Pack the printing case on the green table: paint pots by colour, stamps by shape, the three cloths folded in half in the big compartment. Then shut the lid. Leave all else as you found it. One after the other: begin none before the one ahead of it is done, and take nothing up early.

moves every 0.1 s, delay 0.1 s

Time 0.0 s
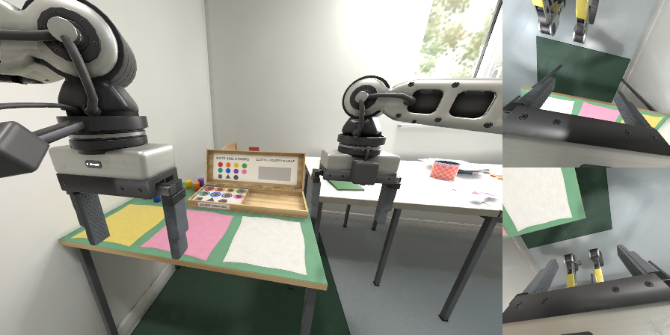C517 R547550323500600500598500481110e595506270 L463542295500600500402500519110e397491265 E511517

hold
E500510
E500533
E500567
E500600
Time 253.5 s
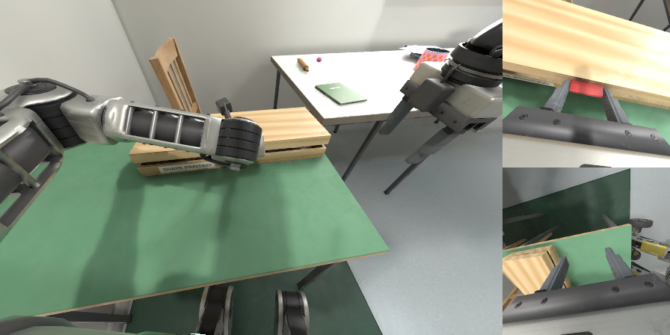C547 R572555314494599508515509401069e621510255 L490580339490571570599500515060e424535308 E504547

L500504498
L500504499
L500504498
L500504499
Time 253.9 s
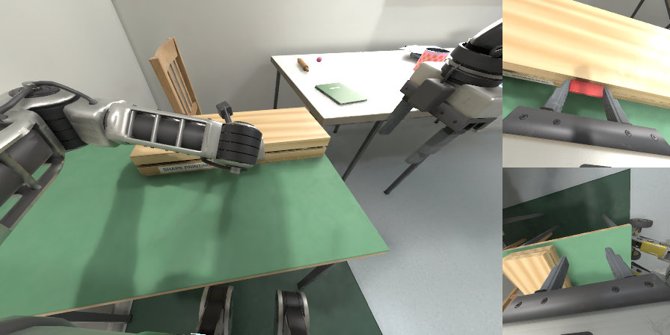C547 R572555314494599508515509401069e621510255 L490582339490571570599500515060e424535308 E504547

L500504499
L500504499
L500504499499500499500
L500503499
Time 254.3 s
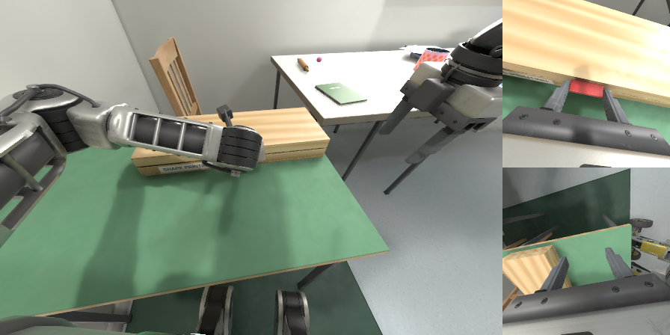C547 R572555314494599508515509401069e621510255 L490584338490571570599500515060e424536308 E504547

L500503499
L500504499499500500500
hold
R500500500 L500505498
L500500500
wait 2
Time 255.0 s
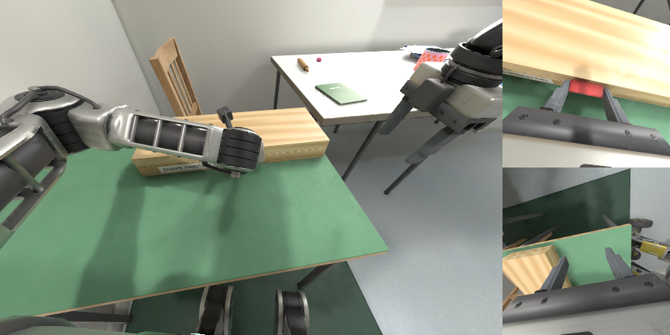C547 R572555314494600508515509401069e622510255 L490584338490572569599500515060e424537308 E504547

L500500499500500500500
hold
hold
L500500499500500500520
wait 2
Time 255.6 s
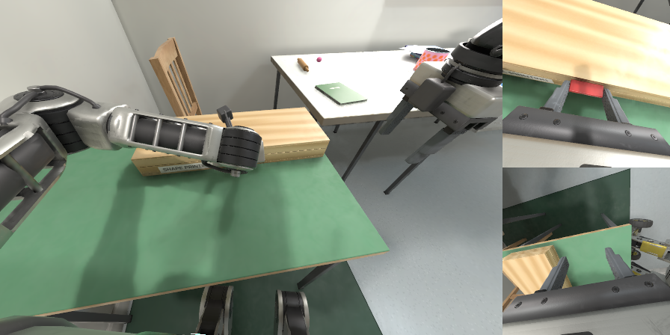C547 R572555314494599508515509401069e622510255 L490584338490572569599500514078e424537308 E504547

hold
L500500500
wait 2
L500496496
L501491492
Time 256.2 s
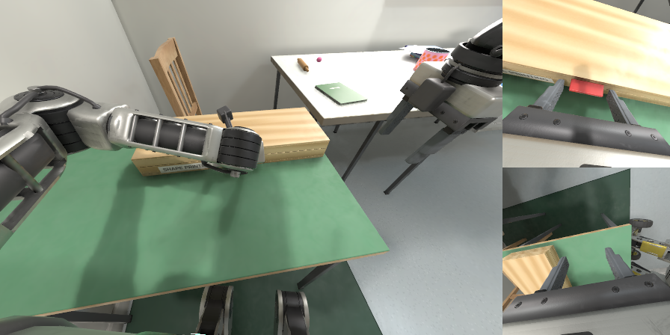C547 R572555314494599508515509401069e621510255 L490584337490572569599500514080e424537308 E504547

L502485488499500500500e502485502
L501481485e503478502
Re500498499 L498474484497500500500e499473500
L495469487495500499500e493468497
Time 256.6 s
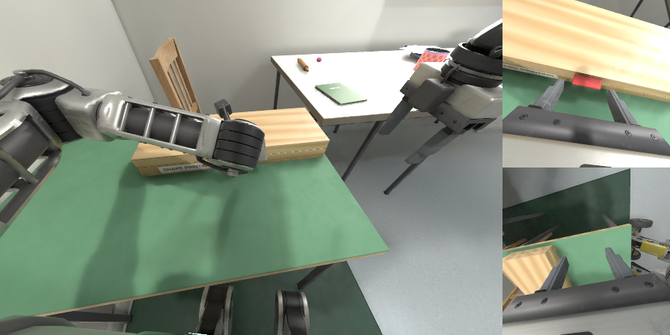C547 R572555314494599508515509401069e621511255 L490578332490573568599500514080e425532308 E504547

L490466492493500499500e486469493
L487464497491500498500
L485464499490500498500
L485463500490500499500e481477488
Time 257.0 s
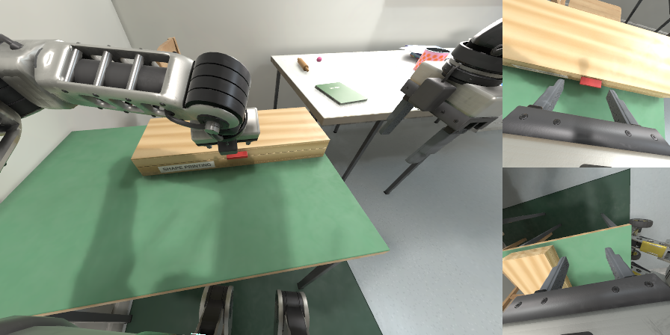C547 R572554314494599508515509401069e621510255 L485560329492581558599499514080e417518305 E504547

L485463500490500499500e483472486
L485464500491500499500e485477487
L486469500492500499500e488485489
L489474500493500499500e492485490
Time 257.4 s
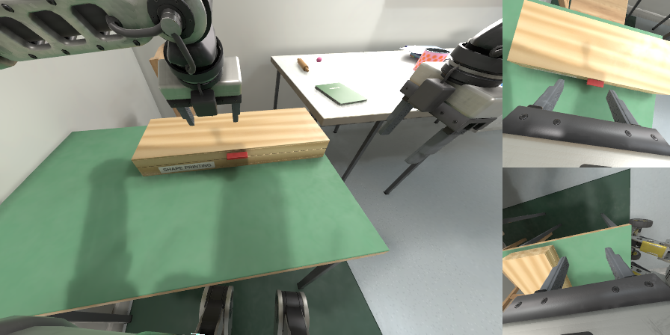C547 R572555314494599508515509401069e621510255 L479547329494588548599500514080e412510301 E504547

L492480500495500499500e494486491
L494486500496500500500e496488493
L497494500
L499498500
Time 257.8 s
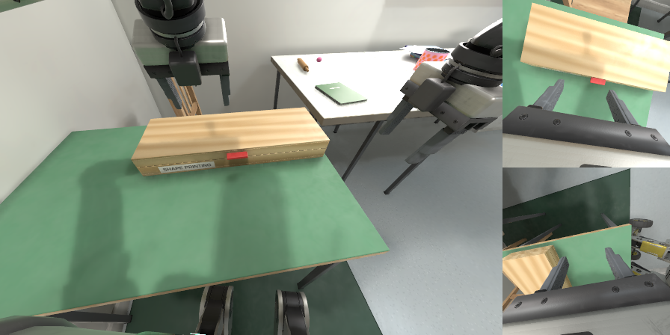C547 R572555314494599508515509401069e621510255 L476539329494591541599500514080e409504297 E504547

hold
hold
hold
hold
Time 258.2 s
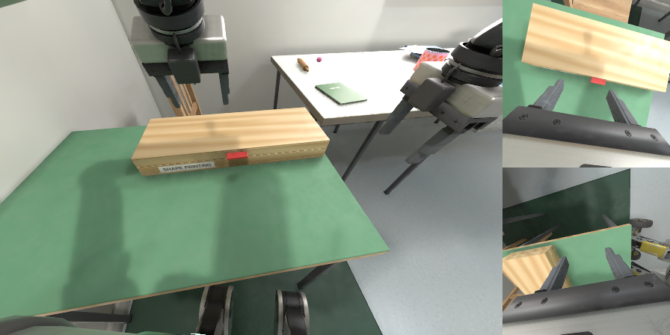C547 R572555314494599508515509401069e621510255 L476539329494591541599500514080e409504297 E504547

hold
hold
hold
hold
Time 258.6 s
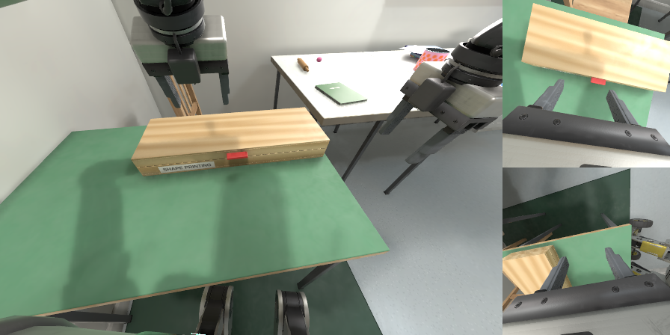C547 R572555314494599508515509401069e621510255 L476539329494591541599500514080e409504297 E504547

done
